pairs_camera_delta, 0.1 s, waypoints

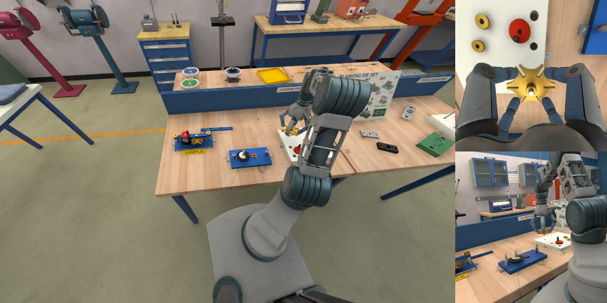R 349 -130 832, 0 60 80, -78 -50 37, 73, tips 0 -46 156, 46 0 156, 0 46 157, -46 0 156. Base. Camera 684, 0 -60 -80

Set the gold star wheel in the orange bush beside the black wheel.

position x=-58 y=+22 z=-34 rotation rx=-0.4 ry=+0.1 rz=-0.3 grip=-15 thumb thumb_x=+0 thumb_y=+26 thumb_z=-8 index index_x=-39 index_y=+0 index_z=-15 middle middle_x=+0 middle_y=-39 middle_z=-15 ring ring_x=+39 ring_y=+0 ring_z=-15 | base forward=+0 left=+0 turn_left=+0.0
